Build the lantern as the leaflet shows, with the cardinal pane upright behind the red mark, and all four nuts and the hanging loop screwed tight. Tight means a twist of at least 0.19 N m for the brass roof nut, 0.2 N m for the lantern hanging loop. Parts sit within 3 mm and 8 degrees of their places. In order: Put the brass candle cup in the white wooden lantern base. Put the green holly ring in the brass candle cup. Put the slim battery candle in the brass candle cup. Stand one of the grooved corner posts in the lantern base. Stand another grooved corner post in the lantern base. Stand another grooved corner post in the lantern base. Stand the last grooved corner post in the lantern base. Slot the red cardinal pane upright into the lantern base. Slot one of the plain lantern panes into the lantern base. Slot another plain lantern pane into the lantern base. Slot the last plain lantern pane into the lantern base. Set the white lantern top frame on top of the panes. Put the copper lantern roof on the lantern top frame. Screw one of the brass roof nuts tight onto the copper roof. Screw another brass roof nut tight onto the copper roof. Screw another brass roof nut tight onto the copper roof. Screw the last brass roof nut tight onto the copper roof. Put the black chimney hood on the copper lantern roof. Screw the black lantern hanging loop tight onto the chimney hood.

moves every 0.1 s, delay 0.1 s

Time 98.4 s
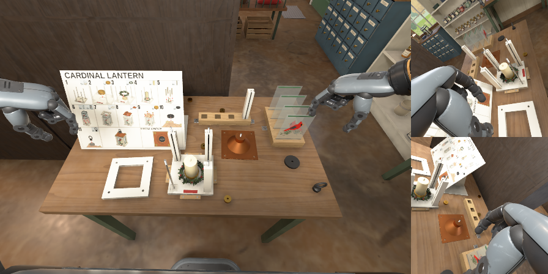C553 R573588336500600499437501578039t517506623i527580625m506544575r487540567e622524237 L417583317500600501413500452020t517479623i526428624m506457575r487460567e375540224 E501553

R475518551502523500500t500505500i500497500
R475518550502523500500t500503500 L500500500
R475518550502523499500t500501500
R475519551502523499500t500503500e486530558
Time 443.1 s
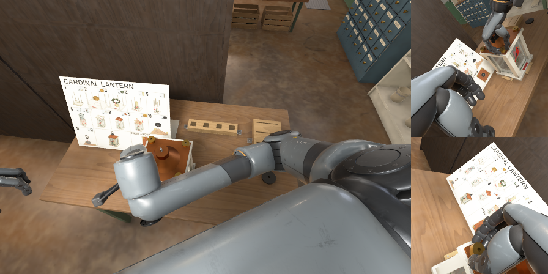C558 R451634306500600500467500594015t516530623i525562624m506561624r487542557e544609304 L390607279499600500439499421044t517484623i526423625m506423625r487460566e386529181 E477557

R499501499500523499500
R499501499501509499500
hold
hold
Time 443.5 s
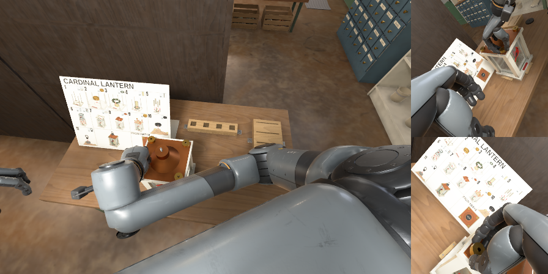C558 R451634306500600500488500599015t515530623i525562624m506561624r487542557e538611300 L390607278499600500439499421044t517484623i526423625m506423625r487460566e386529181 E477557

R499500499500497499500t504512497i500494498m500494498r500501499
R499498499500492499500t501505499i500498499m500497499
R499496499500480499500t499500500i500501500m500501500r500499500
R499493499500466499500t499499500i500501500r500499501
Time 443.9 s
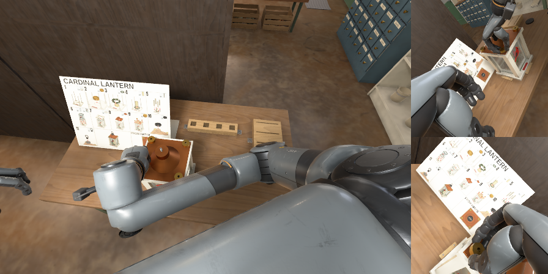C558 R451633306501600500467500594018t515528623i525563624m506563625r487542557e542609303 L390607278499600500439499421044t517484623i526423625m506423625r487460566e386529181 E477557

R499493499500456500500t500498500i500502500m500502500e534478528
R500495499500451500500t500498500i500502500m500501499e539472529
R502498499500449500500t500495500i500505500m500504500e537468527
R502499500500449500500t501496500i500505500m500506500r500499504
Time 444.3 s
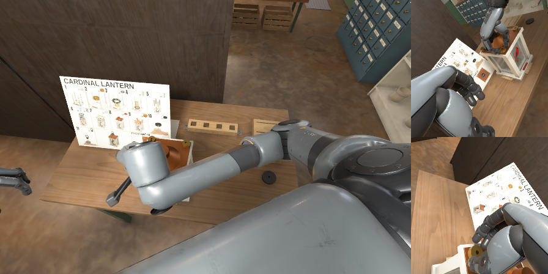C558 R450632305501600501417501556022t515526623i525565624m506565624r487542557e556598315 L390607279499600500439500421044t517484623i526423625m506423625r487460566e386529181 E477557

R501500501500449500500r500499505
R501500501499448500500i500503500r500499505
R501500501499448500500r500499506
R500499501499449500500
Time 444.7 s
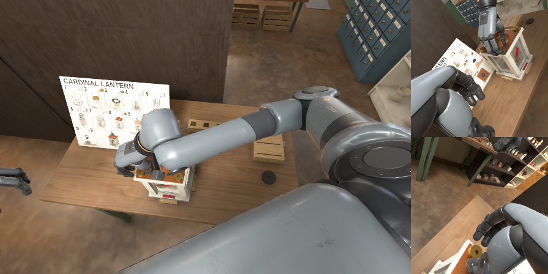C558 R451631305501600501402501483030t516523623i526570624m506570625r487540563e562580326 L390607278499600500439499421044t517484623i526423625m506423625r487460566e386529181 E477557

R500500502499449500500
R500499502499449500500
R500498501499449500500
R500499500499448500500
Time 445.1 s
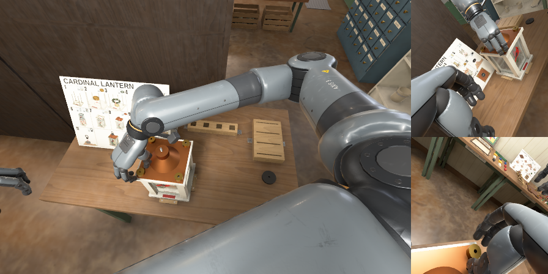C558 R451631306499600501440500420030t516523623i526570624m506570625r487540566e550569332 L390607278499600500439499421044t517484623i526423625m506423625r487460566e386529181 E477557

R500499500500448499500
R501500499500448499500
R501500500500448499500
R500500500500449499500
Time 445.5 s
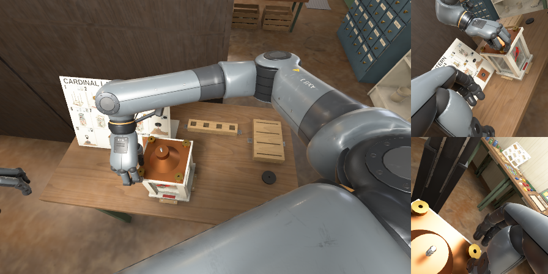C558 R451631306498600500513500401030t516523623i526570624m506570625r487540566e531569331 L390607278499600500439499421044t517484623i526423625m506423625r487460566e386529181 E477557

R500499500500455499500
R501499500501464499500e470492492
R501500500501479499500
hold
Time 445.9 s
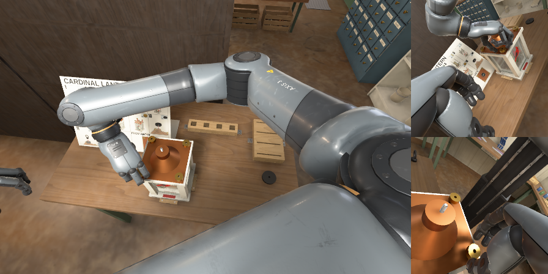C558 R451631306498600499560500420030t516523623i526570624m506570625r487540566e519567328 L390607279499600500439499421044t517484623i526423625m506423625r487460566e386529181 E477557

hold
hold
hold
hold
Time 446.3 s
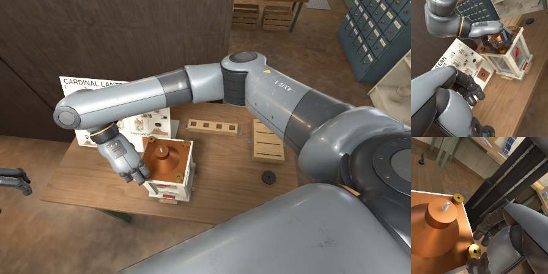C558 R451631306499600499561500420030t516523623i526570624m506570625r487540566e518567327 L390607278499600500439499421044t517484623i526423625m506423625r487460566e386529181 E477557

R500503500500500499500t500505500i500496500m500495500
R501507500
R501507500i500496500m500495500
R501504500500501500500t500504500i500496500m500495500
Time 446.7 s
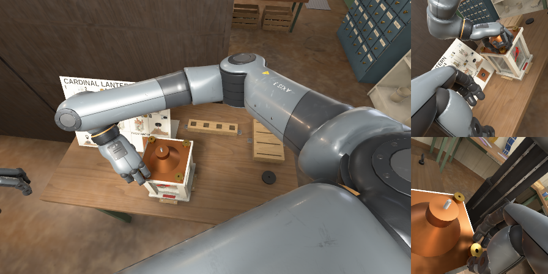C558 R451633306500600499561500421022t517527624i525567624m506565625r487540566e518568327 L390607279499600500439499421044t517484623i526423625m506423625r487460566e386529181 E477557

R501501500500503500500t500499500i500496500m500495500
R501500500500505500500i500496500m500495500
R500500499500510500500i500496500m500500499
R500500500500519500500i500496500
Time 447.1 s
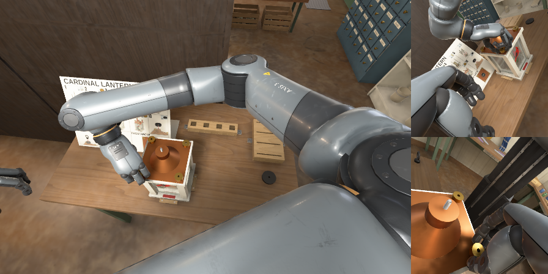C558 R451633306500600500554500416020t516526624i525562625m506562625r487540566e519569328 L390607279499600500439499421044t517484623i526423625m506423625r487460566e386529181 E477557

R500501501500534500500t500501500i500499500m500498499e527504508
R500501500500546500500t501507499i500498499m500495499
R500500500500552501500t501511497i500496498m500493498r500500497
R500500500500554501500t501514497i500494498m500492498e551504506
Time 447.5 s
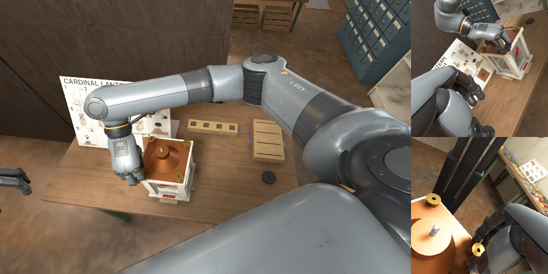C558 R451633306500600500494500400017t517528623i525562624m506561625r487540566e535571331 L390607278499600500439499421044t517484623i526423625m506423625r487460566e386529181 E477557

R500500500500554500500t501514496i499493498m500492497r500500497
R500501500500554500500i499492498m500491497r500500497
R500501500500552501500m500491496r500500497
R500501500500550501500
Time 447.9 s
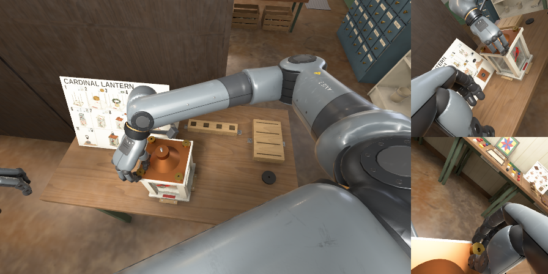C558 R451634306501600501424501435016t516529623i525561624m506561625r487540561e554571331 L390607279499600500439500421044t517484623i526423625m506423625r487460566e386529181 E477557

R500501500500549501500r500500497
R500501499500548501500
R500501499500550501500
R500501499500552501500m500492497r500501498
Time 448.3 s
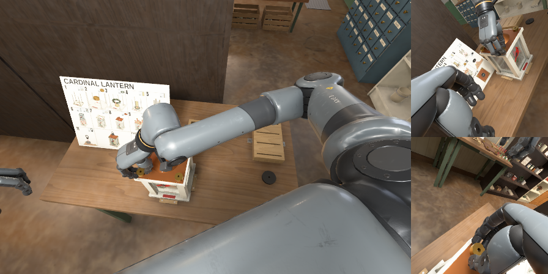C558 R451634306501600500400501502016t516529623i525561624m506561624r487540559e563583324 L390607278499600500439499421044t517484623i526423625m506423625r487460566e386529181 E477557

R500501499501554500500
R500501499501555500500
R500501500501554500500t502513496r500502499
R500501500501554499500e458532471
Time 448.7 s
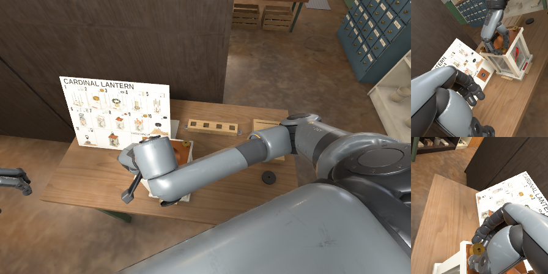C558 R451634306500600499432500574016t516529623i525561624m506561625r487541557e554602311 L390607279499600500439499421044t517484623i526423625m506423625r487460566e386529181 E477557

R500501499500549499500
R500500499500540499500
R500500499501526499500
R500500498501512499500
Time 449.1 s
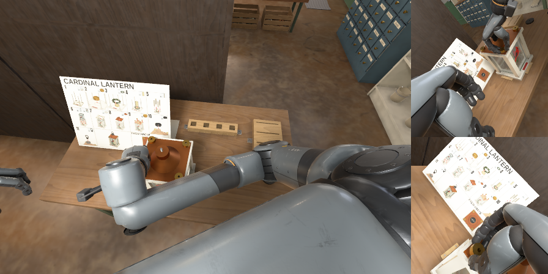C558 R451634306500600500486500599016t516529623i525561624m506561625r486543557e540611300 L390607278499600500439499421044t517484623i526423625m506423625r487460566e386529181 E477557

hold
hold
R500499498502497500500t502509498i500495499m500494498
R500497497504493500500t500503499i500499499m500498499
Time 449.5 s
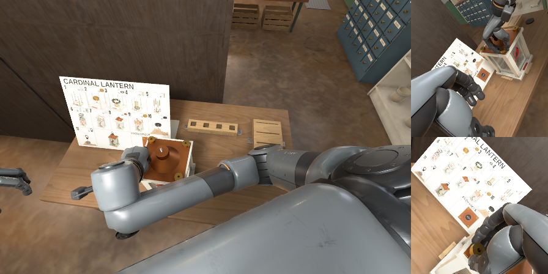C558 R451634306500600501486499599016t516529623i525561625m506561625r486543557e539611300 L390607278499600500439499421044t517484623i526423625m506423625r487460566e386529181 E477557

R500495497503480500500t500499500i500501500m500501500e516490518
R500493498501466500500t499498500i500501500m500501500e529482527
R501492499500456500500t500498500i500501500m500501499e538476529
R501495499500452500500t500497500i500502500m500501499e542471528
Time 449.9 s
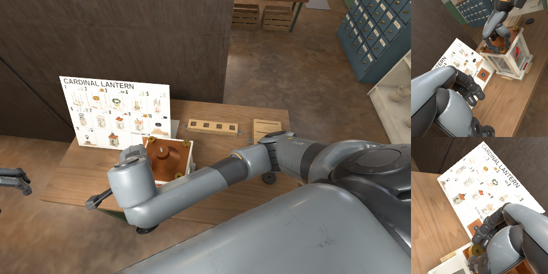C558 R451632305499600504437496578020t516527623i525563625m506563625r486543557e550604310 L390607279499600500439500421044t517484623i526423625m506423625r487460566e386529181 E477557

R501498500500450500500t500495500i501507500m500507499r500499502e541466527
R501500501499449500500t500497500r500499505
R501500501499449501500m500505500r500497507
R501499501499450501500t501500501r500498506
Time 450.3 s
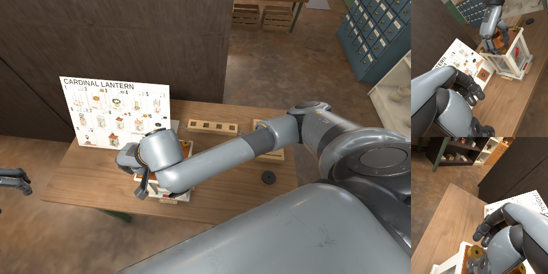C558 R451632305497600502402497522030t516524623i526569625m506570624r487541561e563588321 L390607278499600500439499421044t517484623i526423625m506423625r487460566e386529181 E477557

R501499501499453500500r500499505
R501500502499455500500
R500500503499456500500r500501502
R499499503499457500500
